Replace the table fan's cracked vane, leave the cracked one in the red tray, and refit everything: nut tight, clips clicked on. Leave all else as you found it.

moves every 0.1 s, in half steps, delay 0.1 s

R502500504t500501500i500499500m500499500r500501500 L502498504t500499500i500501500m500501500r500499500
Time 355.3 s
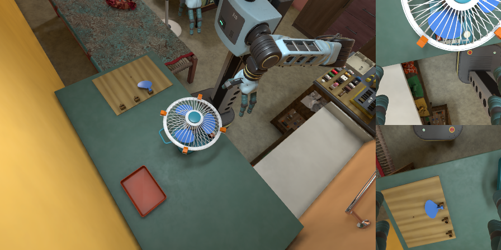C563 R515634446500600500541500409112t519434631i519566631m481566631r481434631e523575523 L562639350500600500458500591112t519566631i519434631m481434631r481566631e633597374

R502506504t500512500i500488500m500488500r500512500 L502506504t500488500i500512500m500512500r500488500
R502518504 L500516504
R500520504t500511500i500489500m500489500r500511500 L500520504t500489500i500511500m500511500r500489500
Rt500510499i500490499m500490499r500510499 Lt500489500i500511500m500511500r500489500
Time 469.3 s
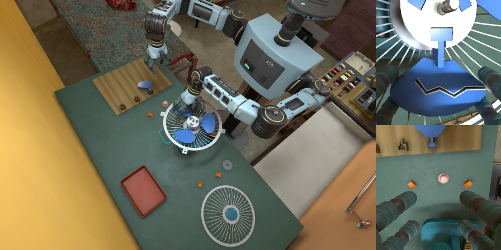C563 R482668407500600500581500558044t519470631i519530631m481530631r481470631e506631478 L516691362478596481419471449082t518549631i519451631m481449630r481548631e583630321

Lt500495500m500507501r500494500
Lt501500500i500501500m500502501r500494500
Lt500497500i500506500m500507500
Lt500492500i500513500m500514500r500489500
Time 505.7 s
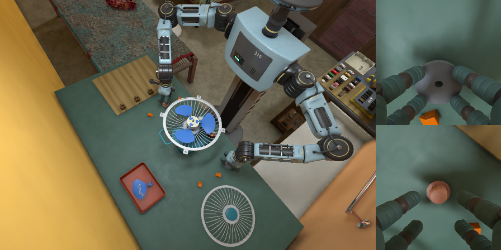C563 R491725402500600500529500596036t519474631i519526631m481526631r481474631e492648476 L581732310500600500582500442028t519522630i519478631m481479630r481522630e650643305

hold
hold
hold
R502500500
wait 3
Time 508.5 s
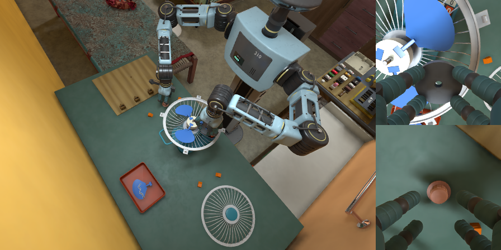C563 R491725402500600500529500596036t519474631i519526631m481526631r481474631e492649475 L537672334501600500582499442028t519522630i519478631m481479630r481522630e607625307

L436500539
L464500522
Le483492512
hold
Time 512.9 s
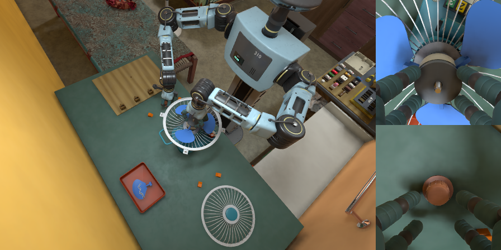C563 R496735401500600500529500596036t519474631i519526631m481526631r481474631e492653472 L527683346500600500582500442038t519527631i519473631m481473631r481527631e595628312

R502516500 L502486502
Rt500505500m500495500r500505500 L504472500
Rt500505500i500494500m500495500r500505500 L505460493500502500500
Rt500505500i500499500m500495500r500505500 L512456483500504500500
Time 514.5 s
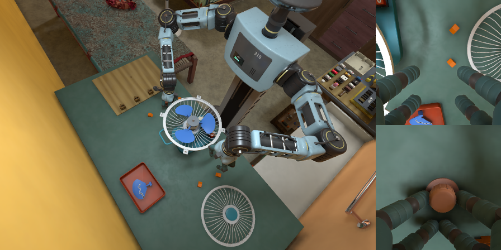C563 R496738401500600500529500596023t519485631i519524631m481507631r481494632e492655472 L552676297500600501545501411038t519527631i519473631m481473631r481527631e628630302

R500494502t500532479i500452467m500460463r500540462 L555564397498536500500e532520499
R500488502t500531480 L552576402498534500500e522518500
R500480502i500453468m500461464r500539463 L548584408496534500500
R502478502 L549590410496534500500
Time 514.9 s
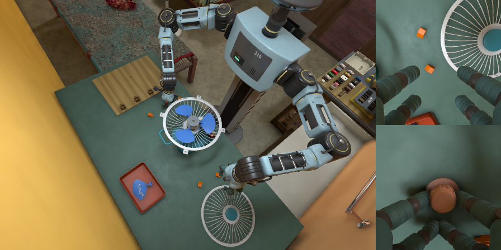C563 R496737401500600500529500596019t519487630i519522631m481505630r481496630e492654472 L562686279500600502525502403038t519527631i519473631m481473631r481527631e635633302

R500474500 L547590412496534500500
R500474502 L547592412498534500500
R500480502 L545590415498532500500
L541584419498532500500
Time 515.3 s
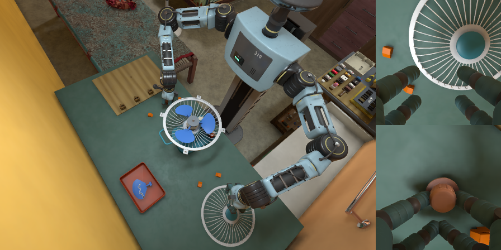C563 R496733400500600500529500596019t519487630i519522631m481505630r481496630e492652473 L571702263500600501504501400038t519527631i519473631m481473631r481527631e636638302

L533568434496526500500
L525550453496518500500
L513528474496510500500
hold
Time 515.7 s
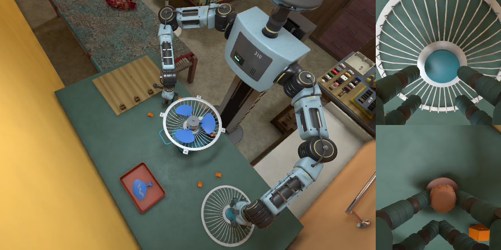C563 R496732400500600500529500596019t519487630i519522631m481505630r481496630e492652473 L577715250500600501488501401038t519527631i519473631m481473631r481527631e631643302

hold
hold
hold
hold
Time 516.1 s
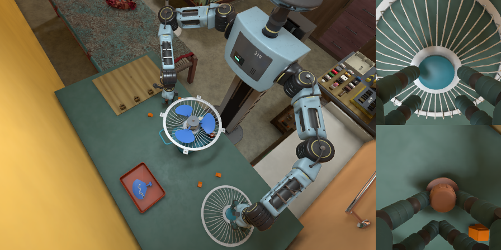C563 R496732400500600500529500596019t519487630i519522631m481505630r481496630e492652473 L578716249500600500486500401038t519527631i519473631m481473631r481527631e630644302

L500498504
L499498506
hold
hold
hold
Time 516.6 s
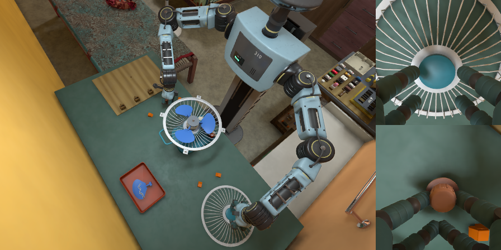C563 R496732400500600500529500596019t519487630i519522631m481505630r481496630e492652473 L578717249500600500486500401038t519527631i519473631m481473631r481527631e631644302

R500482502500498500500
R500462502500496500500
R500432502500494500500
R502408502500490500500
R502388502500488500500e495454509
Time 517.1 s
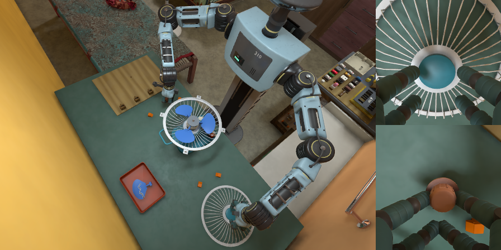C563 R496726400500600500527500596019t519487630i519522631m481505630r481496630e492650474 L578717249500600500486500401038t519527631i519473631m481473631r481527631e630644302

R500378502500486500500e495450509
R500374502500486500500e496452504
R502372502500486500500e496452504
R504372498502486500500 Le496496500
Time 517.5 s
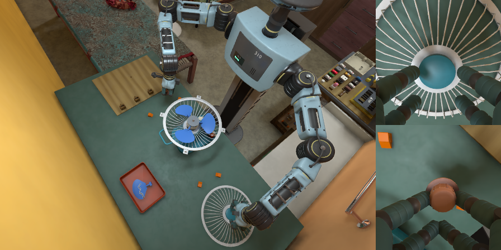C563 R496706400500600500520500598019t519487630i519522631m481505630r481496630e491642477 L578717249500600500486500401038t519527631i519473631m481473631r481527631e630644302

R509374493502486498500
R521382474502484498500
R535396454500482498500
R551422430500482500500
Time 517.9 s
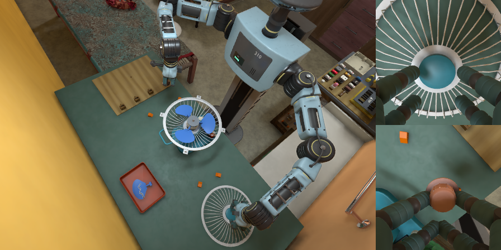C563 R497684399500600500511500599019t519487630i519522631m481505630r481496630e490633475 L578716249500600500486500401038t519527631i519473631m481473631r481527631e630643302

R563448415500482500500
R572474406500484500500
R576488401500486500500
R575496399500486500500
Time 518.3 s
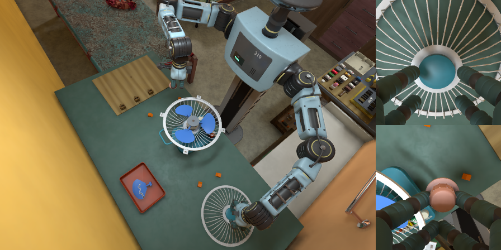C563 R508673385500600500500500600019t519487630i519522631m481505630r481496630e490629458 L578717249500600500486500401038t519527631i519473631m481473631r481527631e630643302

R575500399498486500500e532488384
R575502399498486500500
R576500401498488500500
R572500404498488500500
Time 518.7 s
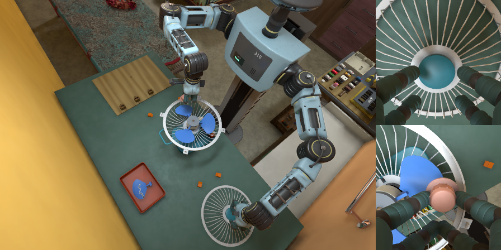C563 R521673367500600501491499600019t519487630i519522631m481505630r481496630e495627438 L578717249500600500486500401038t519527631i519473631m481473631r481527631e630643302

R567500410496488500500
R554502428496490498500
R539502449496492498500
R521500474 L500496504
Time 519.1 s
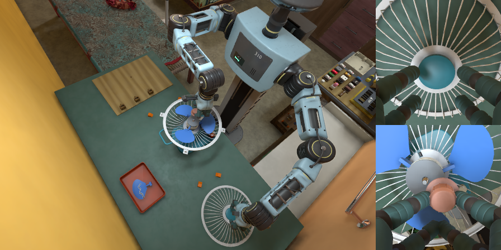C563 R533673350500600501484499599019t519487630i519522631m481505630r481496630e505627421 L578717249500600500486500401038t519527631i519473631m481473631r481527631e630643302

hold
hold
hold
hold
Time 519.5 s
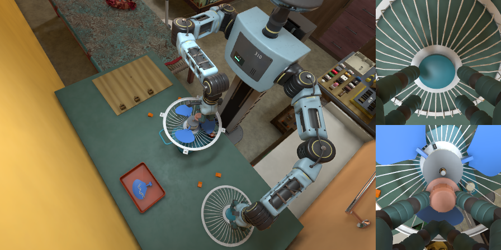C563 R536673347500600500482500598019t519487630i519522631m481505630r481496630e508627418 L578716249500600500486500401038t519527631i519473631m481473631r481527631e630643302

hold
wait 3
R488508503
R480518502e498502500
R474524503
